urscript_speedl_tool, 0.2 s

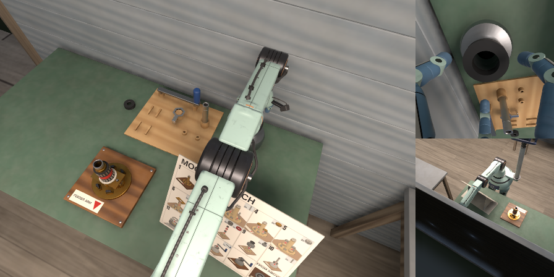R 196 708 527, 1 100 3, -91 2 -42, 104, tips 0 -60 146, 52 30 147, -52 30 146. Base. Camera 867, 3 86 51, 100 -4 0

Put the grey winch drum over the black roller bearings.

speedl(in_tool([0.000, 0.001, 0.002, 0.00, 0.00, 0.00]), a=5)
rq_move(69)
set_thumb([0.000, 0.000, 0.000])
set_index([0.000, 0.000, 0.000])
set_middle([0.000, 0.000, 0.000])
set_base([0.000, 0.000, 0.00])
